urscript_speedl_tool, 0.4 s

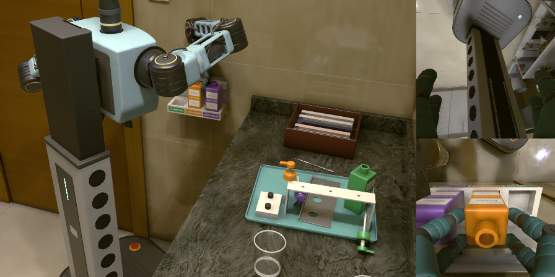R -35 724 1654, 0 100 0, -95 0 32, 46, tips 19 -30 131, 19 32 131, -19 32 131, -19 -30 131. L -354 854 1559, -3 82 -56, 96 -13 -24, 112, tips 19 66 131, 19 -66 131, -19 -66 131, -19 66 131. Base. Camera 1644, 1 51 86, 100 -1 0

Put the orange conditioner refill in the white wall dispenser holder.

speedl(in_tool([0.001, -0.002, 0.000, 0.00, 0.00, 0.02]), a=5) # right
rq_move(140) # right
set_thumb([0.000, -0.059, 0.015]) # right
set_index([0.000, 0.093, 0.030]) # right
set_middle([0.000, 0.090, 0.030]) # right
set_ring([0.000, -0.089, 0.029]) # right
speedl(in_tool([0.000, 0.000, 0.000, 0.00, 0.00, 0.00]), a=5) # left
rq_move(0) # left
set_thumb([0.000, 0.000, 0.000]) # left
set_index([0.000, 0.000, 0.000]) # left
set_middle([0.000, 0.000, 0.000]) # left
set_ring([0.000, 0.000, 0.000]) # left
set_base([0.000, 0.000, 0.000])
